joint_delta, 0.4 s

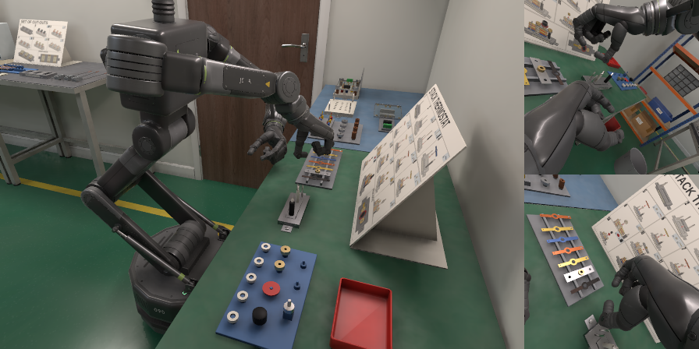R joints 112 50 -116 105 81 -41 28, 528 -181 97, 0 0 -100, 84 54 0, 14, tips 17 25 106, 18 65 108, 6 44 74, -9 40 65, -22 39 60. L joints 53 27 -80 104 75 -10 60, 368 -153 70, -42 -88 -21, -90 43 0, 19, tips 15 -23 125, 15 -71 125, 6 -44 74, -10 -40 66, -21 -39 60. Torso joints 252. Base. Camera 628 -962 491, -25 83 -50, 95 30 1

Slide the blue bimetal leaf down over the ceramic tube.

R438401574399690497189497t500503500i500497499m500500499r499500500l500500499 L499500501501498499501501t500500500i499500500m500500501r500499500l500500500 B500500500
